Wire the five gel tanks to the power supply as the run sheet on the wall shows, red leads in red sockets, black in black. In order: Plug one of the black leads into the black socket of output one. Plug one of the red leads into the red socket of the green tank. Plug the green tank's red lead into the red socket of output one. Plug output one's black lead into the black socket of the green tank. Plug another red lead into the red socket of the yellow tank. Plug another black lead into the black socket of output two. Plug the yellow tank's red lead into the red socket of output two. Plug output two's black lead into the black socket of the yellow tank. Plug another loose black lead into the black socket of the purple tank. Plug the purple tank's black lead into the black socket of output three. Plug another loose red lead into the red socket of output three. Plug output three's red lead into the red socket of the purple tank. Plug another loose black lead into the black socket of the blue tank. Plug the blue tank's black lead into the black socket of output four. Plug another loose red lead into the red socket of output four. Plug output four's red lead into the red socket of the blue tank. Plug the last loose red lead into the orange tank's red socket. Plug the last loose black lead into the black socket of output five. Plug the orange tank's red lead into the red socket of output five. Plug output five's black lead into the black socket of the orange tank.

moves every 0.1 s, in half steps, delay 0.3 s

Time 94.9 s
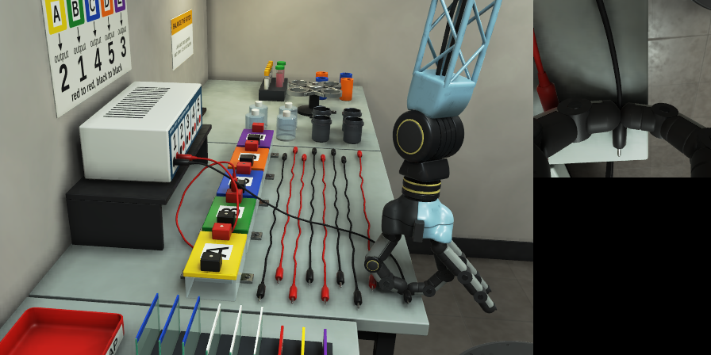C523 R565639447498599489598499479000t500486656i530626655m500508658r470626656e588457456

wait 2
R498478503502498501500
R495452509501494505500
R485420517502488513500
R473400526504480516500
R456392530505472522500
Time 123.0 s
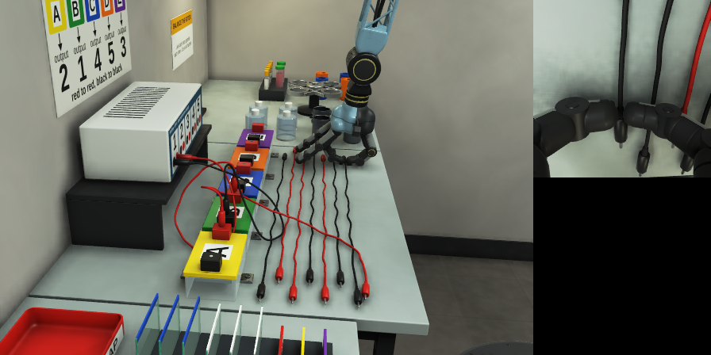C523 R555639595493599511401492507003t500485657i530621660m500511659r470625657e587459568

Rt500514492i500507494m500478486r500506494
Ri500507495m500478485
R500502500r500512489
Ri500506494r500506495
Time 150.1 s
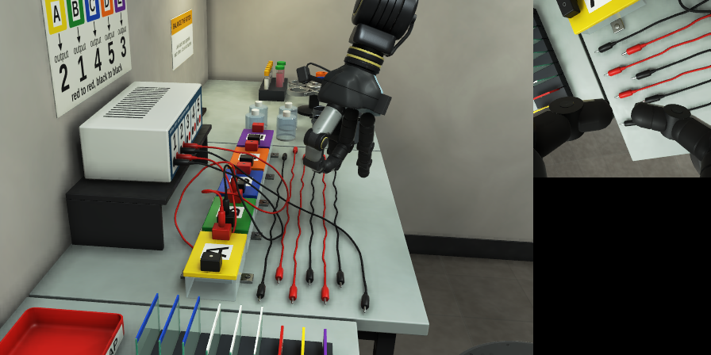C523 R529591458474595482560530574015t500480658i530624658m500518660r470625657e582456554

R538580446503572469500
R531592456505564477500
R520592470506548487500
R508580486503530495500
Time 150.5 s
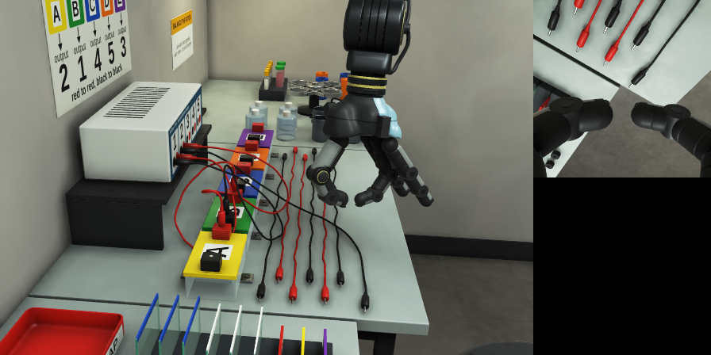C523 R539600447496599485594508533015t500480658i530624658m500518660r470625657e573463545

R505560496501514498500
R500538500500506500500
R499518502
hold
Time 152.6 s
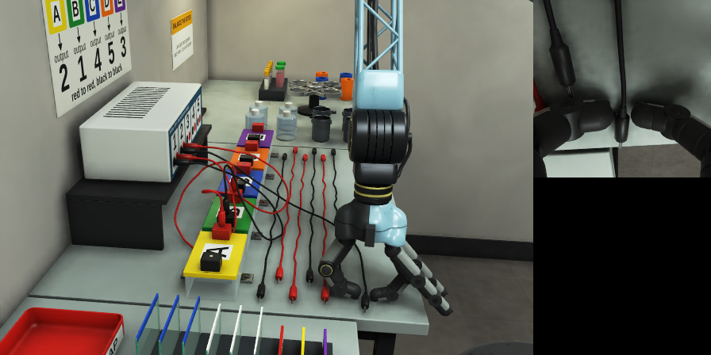C523 R546639442501599489598497482014t500480657i530623658m500518660r470625657e558478519

Rt500502499m500495498r500499501
Rt500509495i500498501m500484490r500496503
Rt500515491i500495504m500475483r500492507
Rt500517490i500492506m500474481r500492506
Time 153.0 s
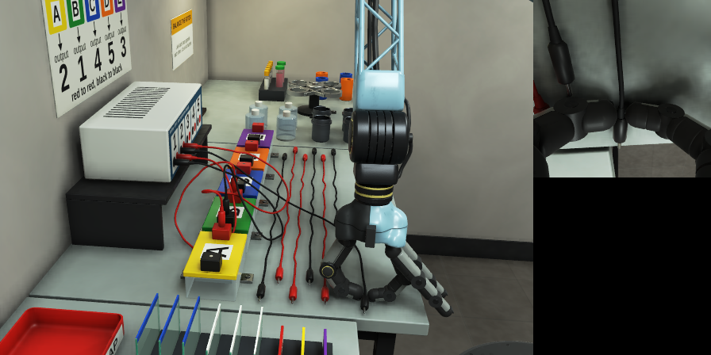C523 R546639442501599490598497482005t500484657i530623659m500512660r470625657e558478519

Ri500494505m500475483r500492506
Rt500515492i500507495m500477485r500508493
Ri500507495m500477484
Rt500515491i500508493
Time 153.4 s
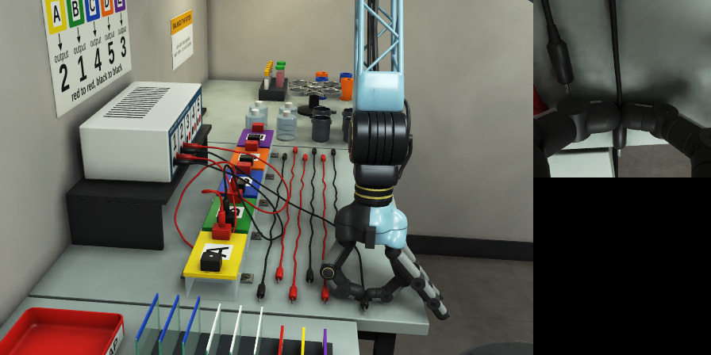C523 R546639442501599490598497482000t500486656i530614666m500508657r470619662e558479519

Ri500510492
hold
hold
hold
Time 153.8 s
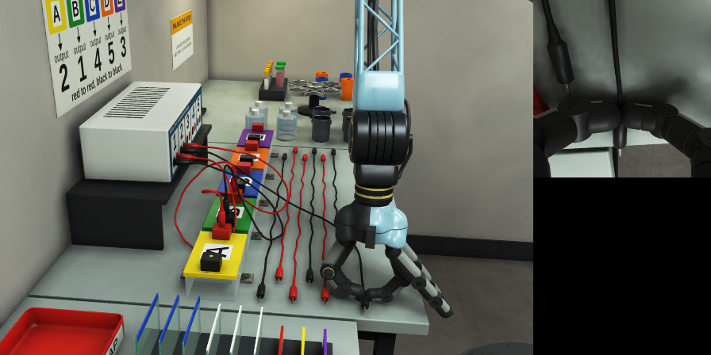C523 R546639442501599490598497482000t500486656i530618663m500508658r470625656e558479519

hold
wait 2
R500478504501498503500
R496452507501494505500
R490418508504488512500
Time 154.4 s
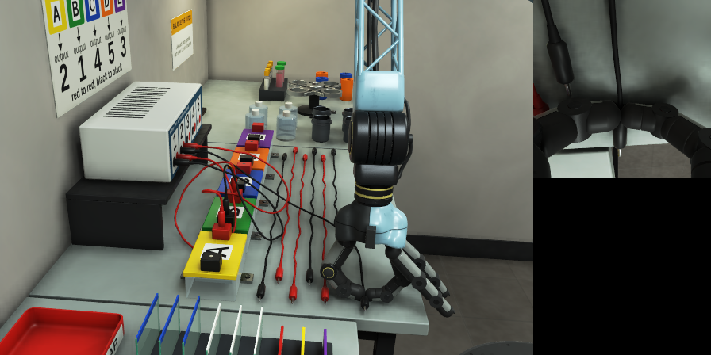C523 R546639442501599490598497482000t500486656i530626656m500508658r470626656e558479519

R485396510510480518500
R477388507521470527500
R467392504531464533500
R453404500537458536500
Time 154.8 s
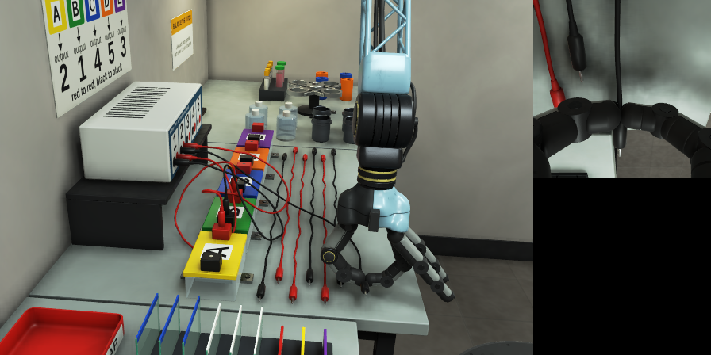C523 R545630443497600491599502486000t500487656i530626655m500508658r470626656e563470520

R442420500540456538500
R430436500542460539500
R421448495542464539500
R414458495542466539500
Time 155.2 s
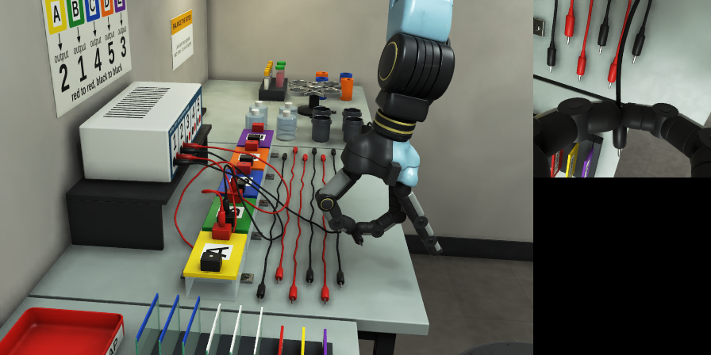C523 R538607445475597507596524515000t500487656i530626655m500508658r470626656e577450510

R410466497539468540500
R412474496538470542500
R413480497538470542500
R422486497538470542500
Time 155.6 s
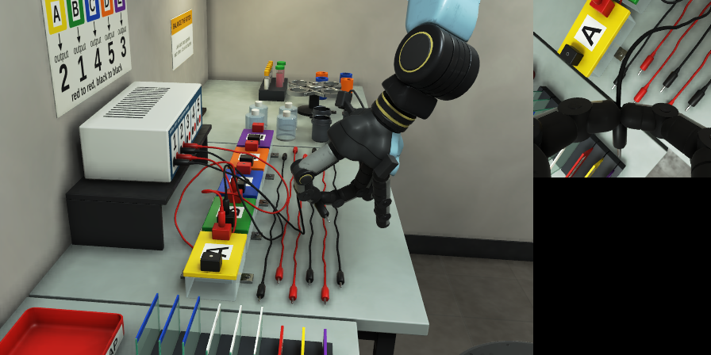C523 R520595445446581522577538551000t500487656i530626655m500508658r470626656e582447496

R428490499538470542500
R435498496541470544500
R438506495544472543500
R440520494548480541500
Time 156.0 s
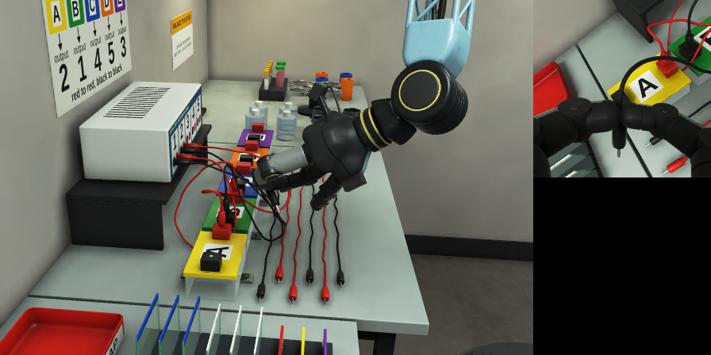C523 R501589444420555525551539577000t500487656i530626655m500508658r470626655e579453485

R444534496551488540500
R456556495545492534500
R468568495533496527500
R484562500520500517500
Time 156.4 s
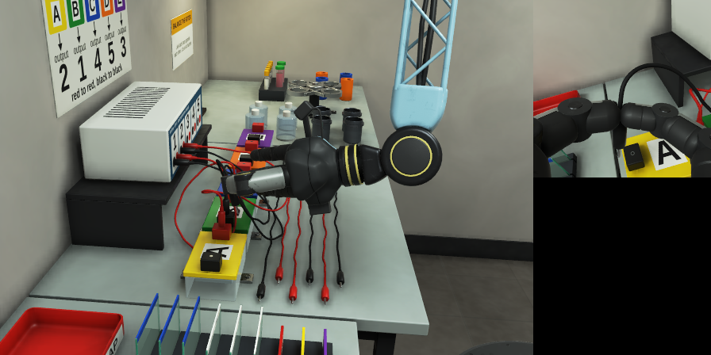C523 R487589443405522520525522594000t500487656i530626655m500508658r470626655e572468472

R495548501509500508500
R501526503
R501510503502500501500
hold
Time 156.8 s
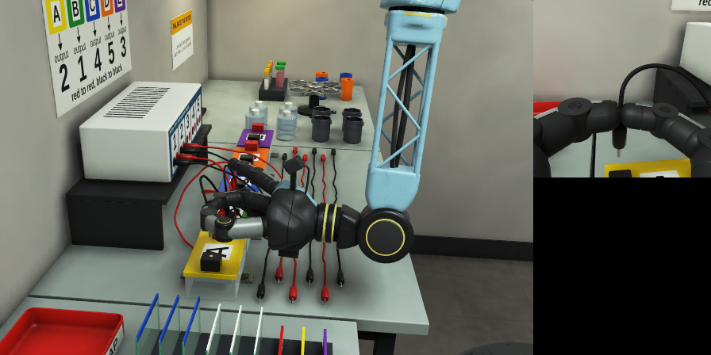C523 R479601443402498520520501598000t500487656i530626655m500508658r470626655e565491459

hold
R502500501
R504504500
R504508500
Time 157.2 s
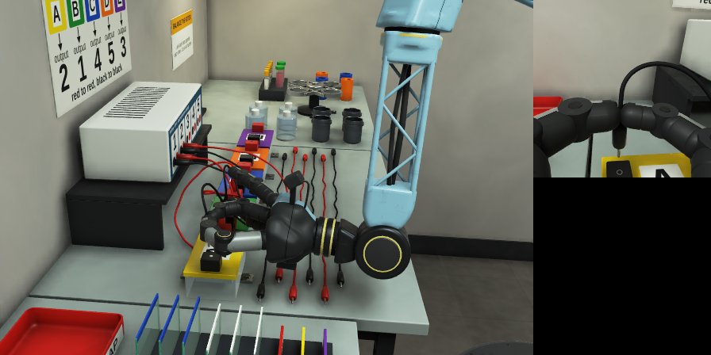C523 R479604443402496519520499598000t500487656i530626655m500508658r470626655e564495458

R504510500
R506510501
R506510501
R504510500
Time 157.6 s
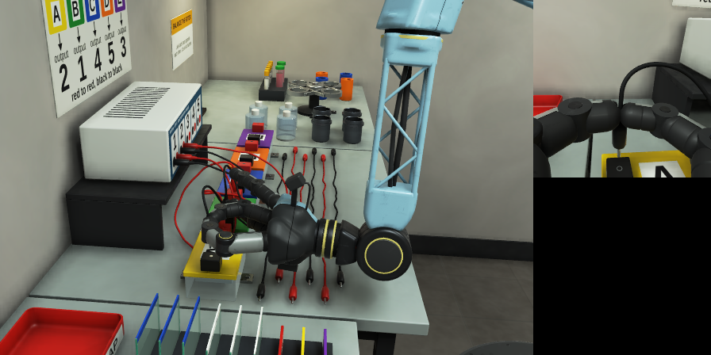C523 R480605443402497520520499598000t500487656i530626655m500508658r470626655e563496457

R499510502
R496508502
R493506503
R495506501
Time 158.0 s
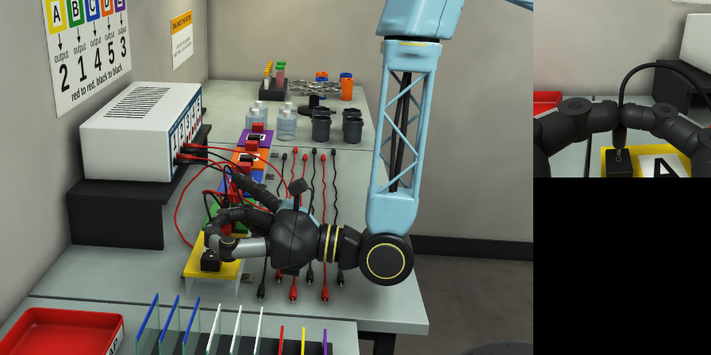C523 R481607443402496520520499598000t500487656i530626655m500508658r470626655e563498457

R497506501
R499506502
R504506500
R507504500
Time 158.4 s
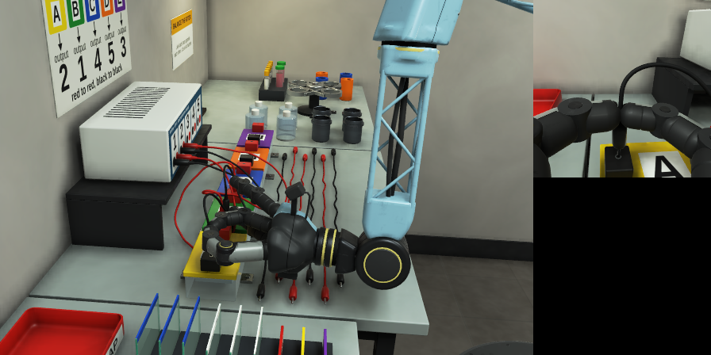C523 R480609443402496520520499598000t500487656i530626655m500508658r470627655e562500457

R510502499
R513502498
R511504497
R508506498
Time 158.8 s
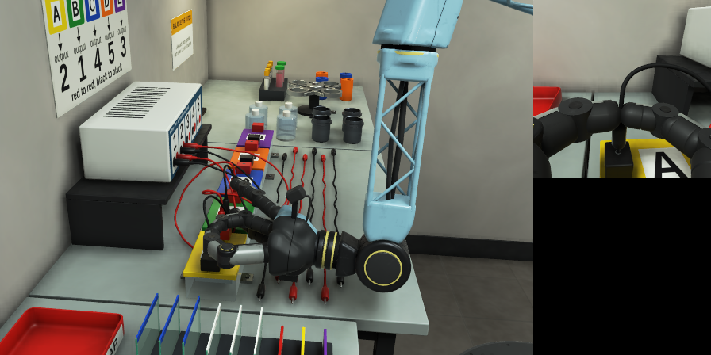C523 R481610443402496520520499598000t500487656i530626655m500508659r470627655e562500457

R505510499
R503514499
R503518499
R503520499
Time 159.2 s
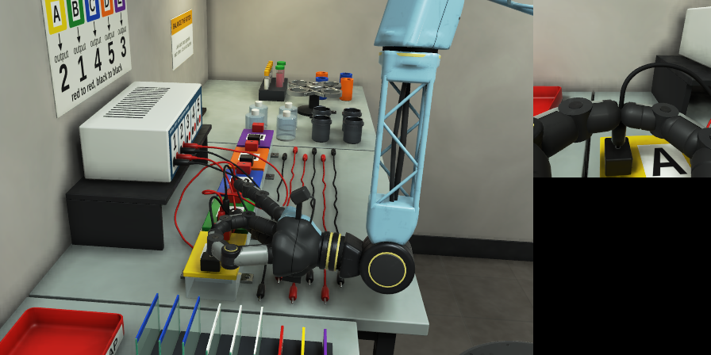C523 R482610443402496520520500598000t500487657i530626655m500508659r470627655e562501456

R503518499
R504516500
hold
hold
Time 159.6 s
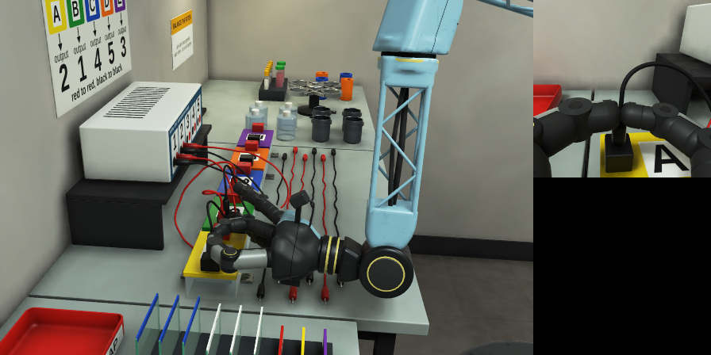C523 R481612443402496520520500598000t500487657i530626655m500508659r470627655e562503456

R504512500t500497501i500499501m500506501r500498502
R503510499t500492502m500511501r500497502
R503506499t500490502m500514501
R500502500t500490501m500509501r500497502
Rt500496500m500502500
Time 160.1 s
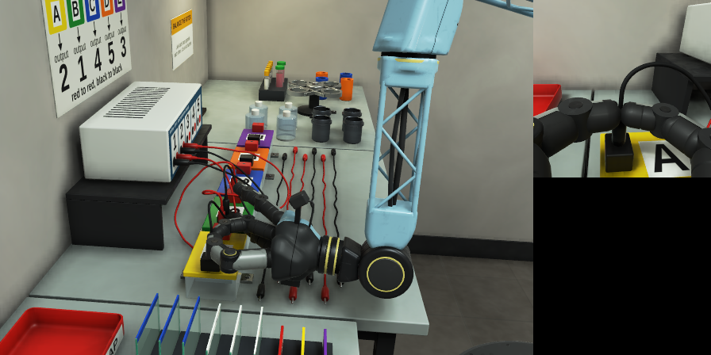C523 R481612443402496520520500598000t500486657i530626656m500509659r470626656e562503456

R500494500t500500499m500498500r500499501
Rt500502500
R503498499
R510498499
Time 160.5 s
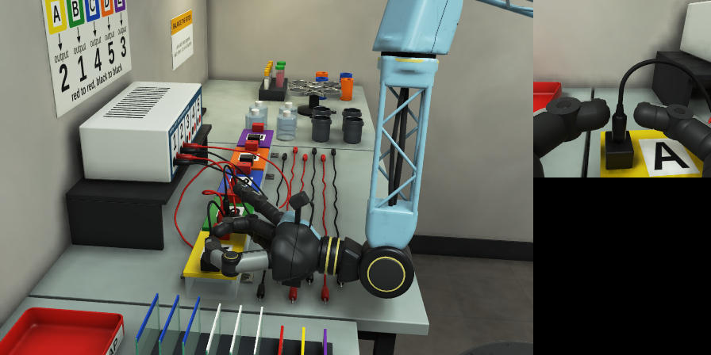C523 R482612443402497520520499598018t500478658i530625656m500519660r470624657e562502456

R518498497
R532490498497500498500r500501500
R548480498491500495500e513462498
R575466499481504489500
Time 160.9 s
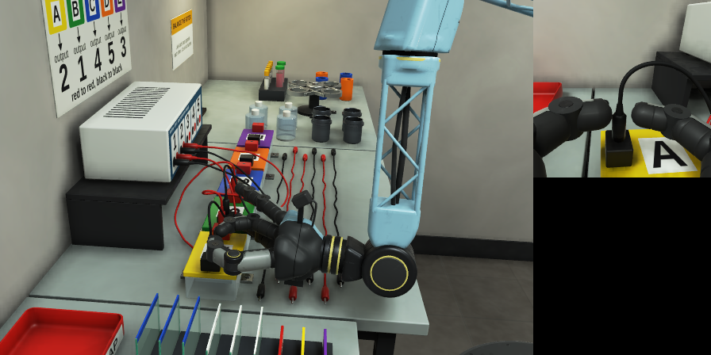C523 R483612443402497520520499598016t500479658i530625656m500518660r470624657e562502456

R598456501470510480500
R600452504458520472500
R590452510451530468500
R569460509452538467500
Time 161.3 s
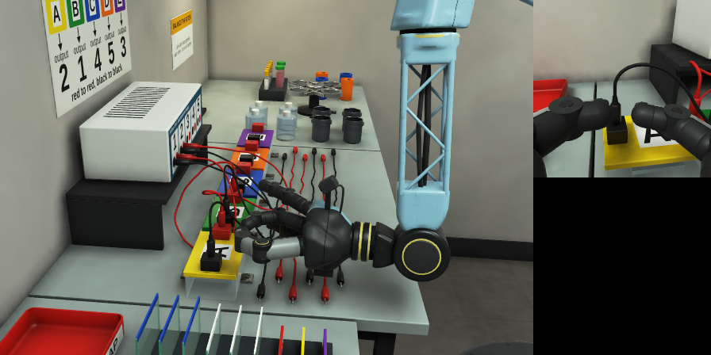C523 R496607442402505521521508597016t500479658i530625656m500518660r470625657e564494457

R549466511454542468500
R531472514456542469500
R518474516456538469500
R509478517458532470500
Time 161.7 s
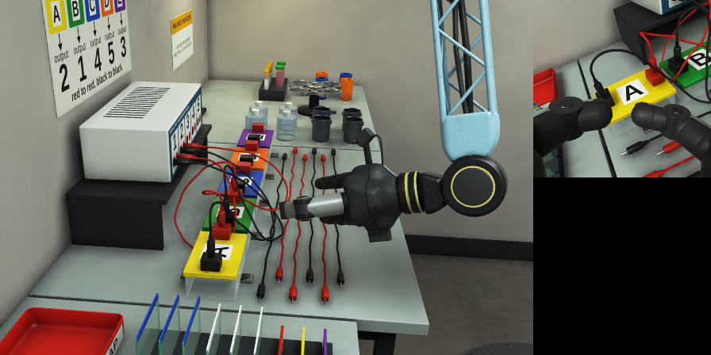C523 R514598444414536535547532582016t500479658i530625656m500518660r470625657e569472470

R505480519459528468500e524444592
R509486520457522467500e533442588
R516490519457518467500e532450594
R527498521453518465500e539450587
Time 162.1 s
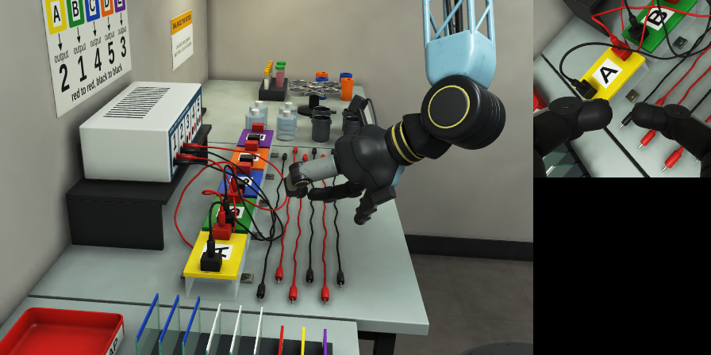C523 R519594448435565540573540555016t500479658i530625656m500518660r470625657e573458488

R536508522448520462500e548448571
R542518516449522460500e529470576
R543528514454524460500e503500584
R535550516460524462500e476528582
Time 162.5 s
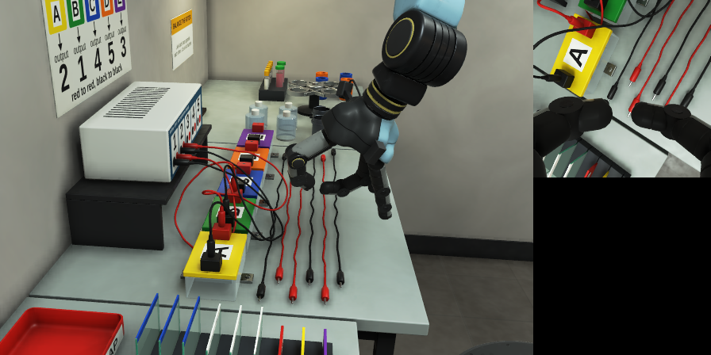C523 R526594452462591519591532526016t500479658i530625656m500518660r470625657e583444509

R531576514466524463500e450560575
R526596511474522466500e437576551
R512598507485516475500e439576524
R503584502495510485500
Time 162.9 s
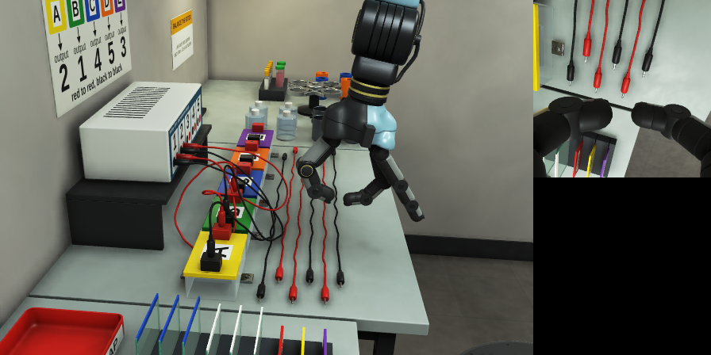C523 R535605454490599496599510502016t500479658i530625656m500518660r470625657e580449524

R502564501497506493500
R502542501
R499518502
R500504500500500500500
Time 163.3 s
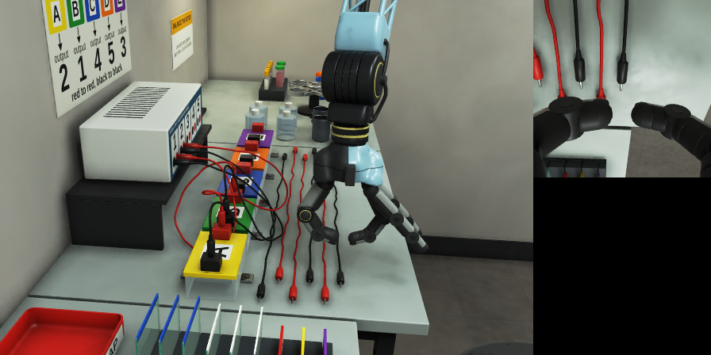C523 R537621455502599490600497493016t500479658i530625656m500518660r470625657e570460526

hold
hold
R501512510
R502528520
R502542524
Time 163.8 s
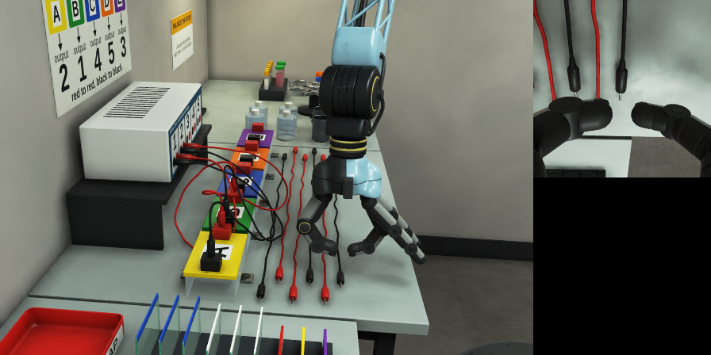C523 R537625455502599489600497492016t500479658i530625656m500518660r470625657e567464526

R503548523500498500500
R502544515
R500530507
R503516502
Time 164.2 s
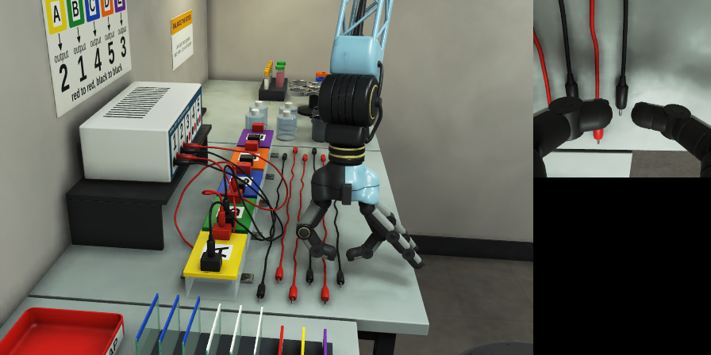C523 R537630458502599489600497492016t500479658i530625656m500518660r470625657e566467526

R510504499
R519498500
R527498502
R529500501
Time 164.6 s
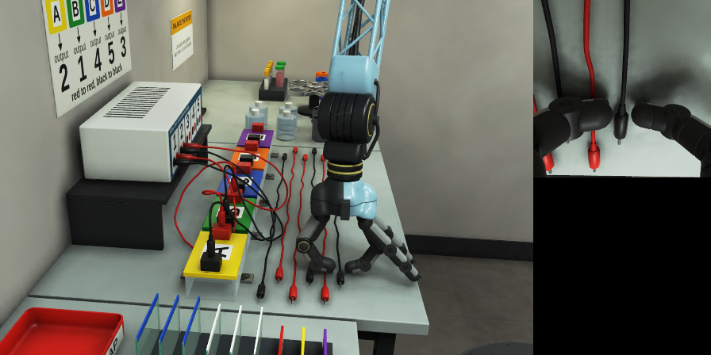C523 R538638460503599489600497493016t500479658i530625656m500518660r470625657e563471525

R528500500
R531500500
R526500499
R509508496
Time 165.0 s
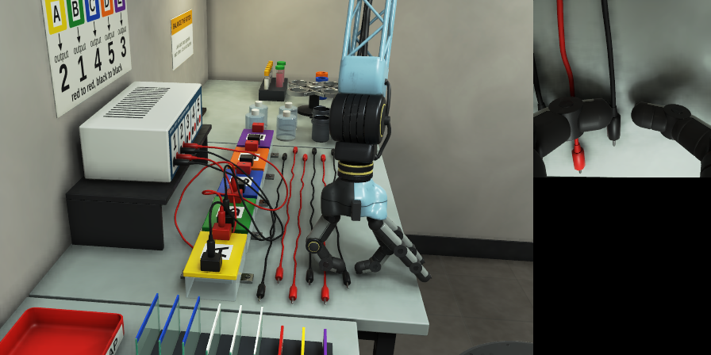C523 R543638460502599489600497493016t500479658i530625656m500518660r470625657e564469522

R491514492
R487512494
hold
hold
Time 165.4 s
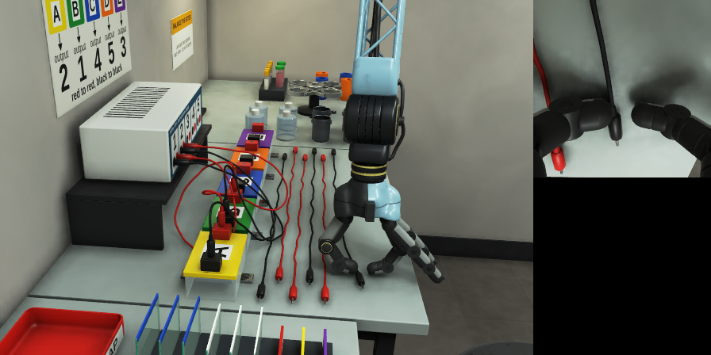C523 R547639460502599489600497493016t500479658i530625656m500518660r470625657e564468519

R497504498500490500500t500500501m500499501
R496504495500482500500t500503501m500496501
R496504495
R497504498500496500500t500503501m500496501
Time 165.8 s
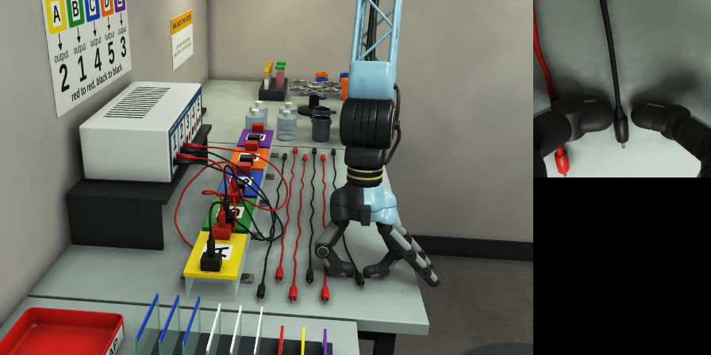C523 R546639459502599489600497493013t500481657i530625656m500518659r470625657e564468519

Rt500498501m500500501
Rt500504497i500496504m500490494r500498502
Rt500511493i500493506m500479487r500495505
Rt500517489i500493506m500473481r500492507
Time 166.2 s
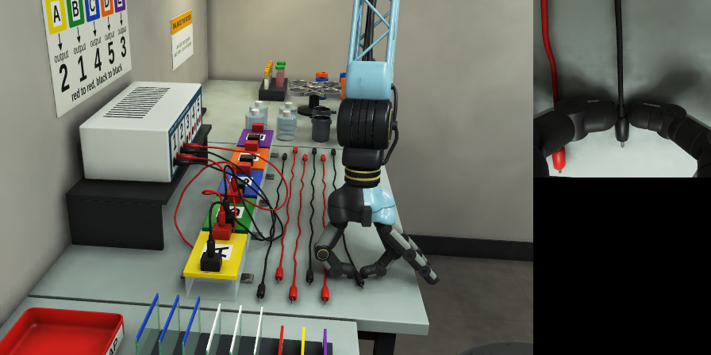C523 R545639459503599490600497501007t500484657i530625656m500514660r470625657e563470521

Rt500515492i500492506m500478486r500492507
Rt500513494i500492506m500482489r500492506
Rt500511495i500507494m500483491r500508493
Ri500513489m500483490r500509492
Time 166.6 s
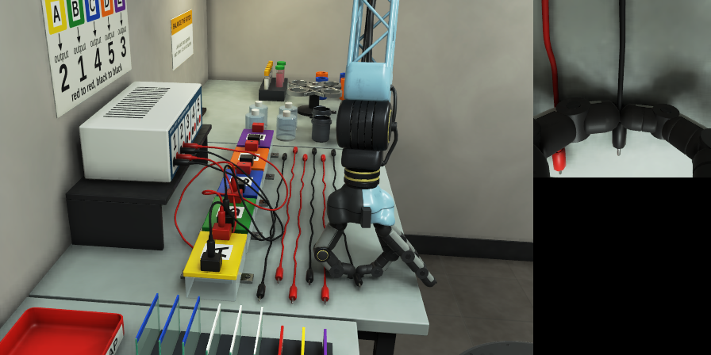C523 R545640459503599490600497501000t500486655i530620661m500508656r470620661e563470521

Ri500515486r500511491
Ri500506494
Ri500498502
Ri500495505
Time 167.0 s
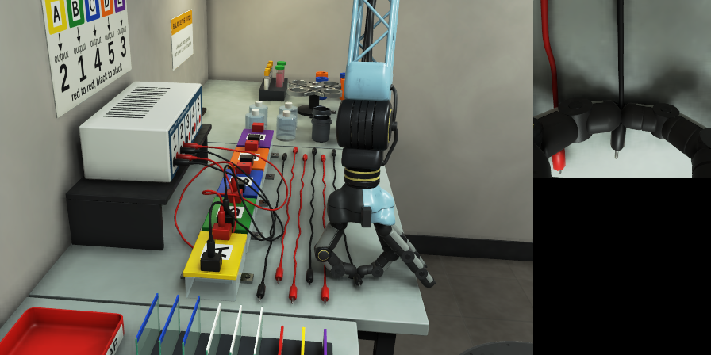C523 R545639459503599490600497501000t500487656i530624658m500509658r470621660e563470521

hold
hold
hold
hold
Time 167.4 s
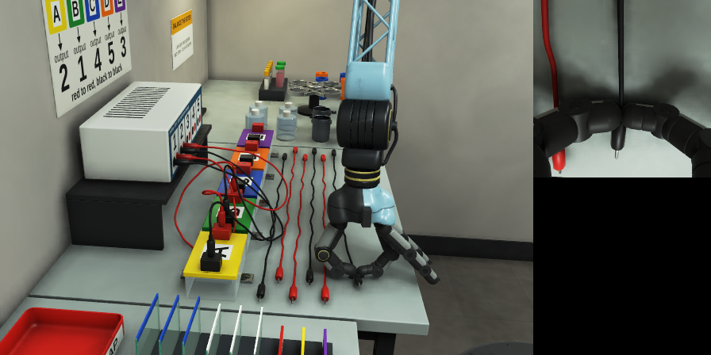C523 R545639459503599490600497501000t500487656i530628654m500509658r470626656e563470521

R500482507502498501500
R497458517502496504500
R491428534503492511500
R486410550505486515500
R481406563511482521500
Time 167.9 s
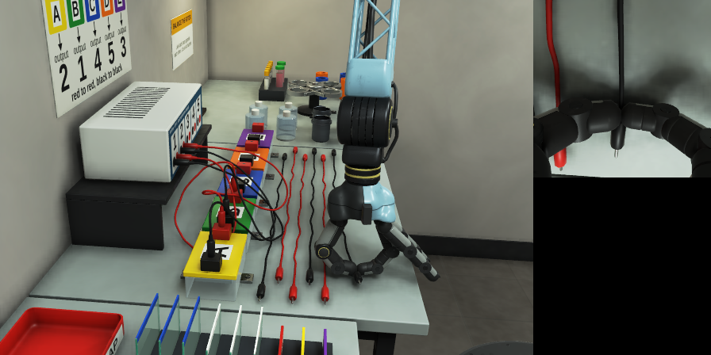C523 R545635460502600491600498503000t500487656i530626655m500509658r470626656e565467522

R473414575515476525500
R466422583521472527500
R460432593527472528500
R455442594532474529500
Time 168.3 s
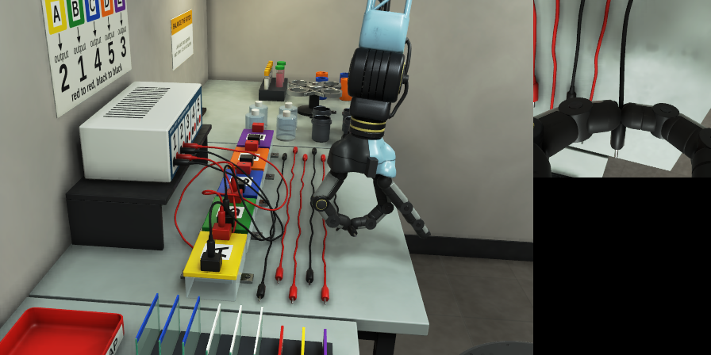C523 R541618471490599495598511514000t500487656i530626655m500509658r470626656e577452525

R450450591535474528500
R444456597539474528500
R437462604541474529500
R432466608543476529500
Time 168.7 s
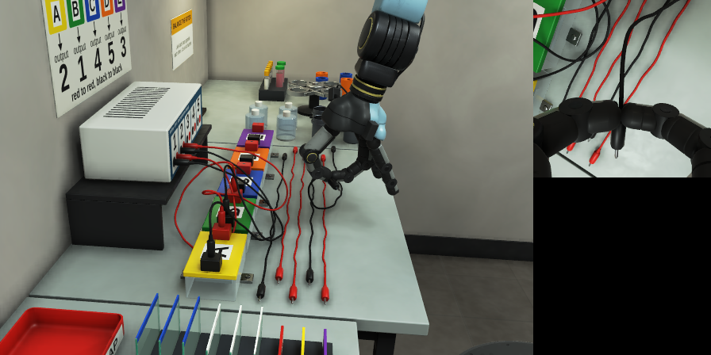C523 R532604491469595510589525538000t500487656i530626655m500509658r470626656e592437520

R431472610544478527500
R434476610540478527500
R437478612537478527500
R448482613531480526500
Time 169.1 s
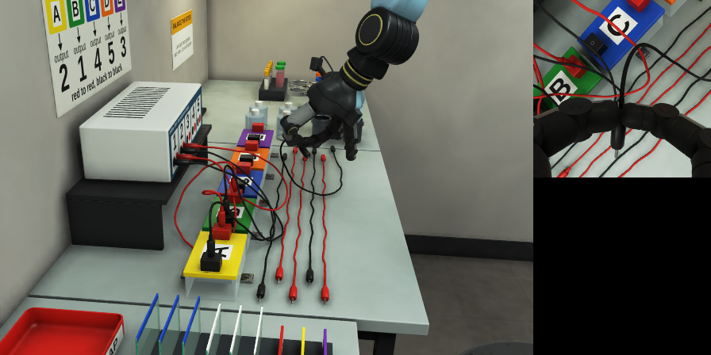C523 R518596514448580528574526562000t500487656i530626655m500509658r470626656e596434519

R457486610527480525500
R469488605521478527500
R477490603517478526500
R485494603512478526500
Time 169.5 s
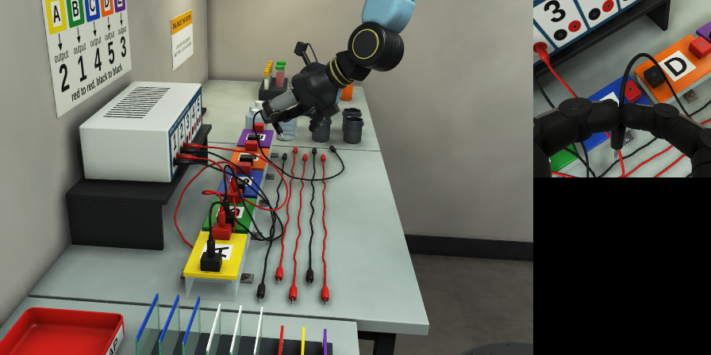C523 R505591538430561536558520579000t500487656i530626656m500509658r470626656e591439528

R489496603510478530500
R492500605512478531500
R490508609515480533500e484574605
R487516611519482535500e469590589
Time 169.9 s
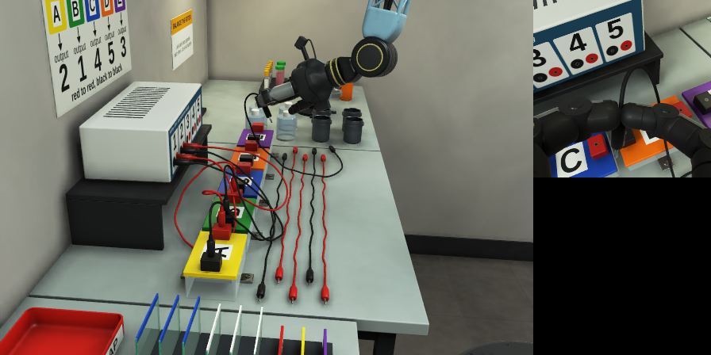C523 R499588560415543529540519589000t500487656i530626656m500509658r470626656e590445546

R479528604523488535500e453604570
R476538593527492533500e449616561
R478552571526496527500e452620553
R483562551521500520500e457614540
